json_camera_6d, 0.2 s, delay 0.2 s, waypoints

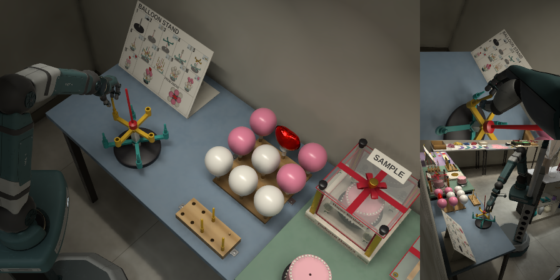R -346 -141 1769, 1 60 80, 33 -76 56, 24, tips 15 28 124, 22 67 125, 4 66 125. Base. Camera 1597, 1 -58 -82
{"arm": {"position": [-0.346, -0.141, 1.769], "rotation": [-0.945, -0.256, 0.204, 0.327, -0.759, 0.564], "gripper": 0.024, "thumb": [0.015, 0.028, 0.124], "index": [0.022, 0.067, 0.125], "middle": [0.004, 0.066, 0.125]}, "base": [0.000, 0.000, 0.000]}

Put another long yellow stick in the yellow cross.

{"arm": {"position": [-0.346, -0.154, 1.749], "rotation": [-0.940, -0.268, 0.211, 0.342, -0.751, 0.565], "gripper": 0.023, "thumb": [0.015, 0.028, 0.124], "index": [0.022, 0.066, 0.125], "middle": [0.004, 0.066, 0.125]}, "base": [0.000, 0.000, -0.001]}
